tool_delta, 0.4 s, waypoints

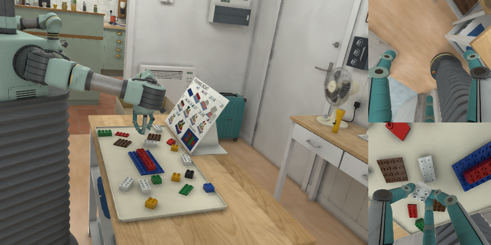R -127 575 1367, 0 100 0, -63 0 -78, 18, tips 0 -40 146, 5 1 147, -5 1 147. L -667 418 1756, 0 100 0, 100 0 7, 142, tips 0 82 147, 71 -41 147, -71 -41 147. Base. Camera 648, 4 35 94, 99 -12 0

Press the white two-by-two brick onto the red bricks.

R632606498499500535518t500525492i469484472m532484472 L500500500500500500500 B500500500
